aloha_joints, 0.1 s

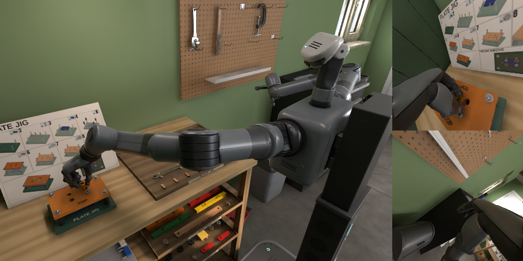R joints 45 104 -57 133 44 -98 105, 475 -470 140, -5 -36 -93, 49 -82 29, 96, tips 17 -13 122, 29 106 123, 6 107 125, -18 107 121. L joints 56 107 -77 91 72 -48 66, 525 676 105, 1 -1 -100, -62 -78 0, 14, tips 16 -30 124, 25 -59 126, 6 -61 125, -14 -43 56. Torso joints 626. Base. Camera -226 828 687, 64 -59 -49, -67 -74 1
[0.983, 1.863, -1.337, 1.590, 1.262, -0.844, 1.154, 0.14, 0.016, -0.030, 0.124, 0.025, -0.059, 0.126, 0.006, -0.061, 0.125, -0.014, -0.043, 0.056, 0.781, 1.813, -0.993, 2.318, 0.766, -1.713, 1.828, 1.00, 0.017, -0.013, 0.122, 0.029, 0.106, 0.123, 0.006, 0.107, 0.125, -0.018, 0.107, 0.121, 0.626, 0.000, 0.000, 0.000]

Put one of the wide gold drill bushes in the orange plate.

[0.977, 1.864, -1.338, 1.589, 1.279, -0.813, 1.163, 0.00, 0.019, -0.043, 0.121, 0.024, -0.050, 0.123, 0.006, -0.056, 0.122, -0.013, -0.042, 0.057, 0.781, 1.813, -0.993, 2.318, 0.766, -1.713, 1.828, 1.00, 0.017, -0.013, 0.122, 0.029, 0.106, 0.124, 0.006, 0.107, 0.125, -0.018, 0.107, 0.121, 0.626, 0.000, 0.000, 0.000]
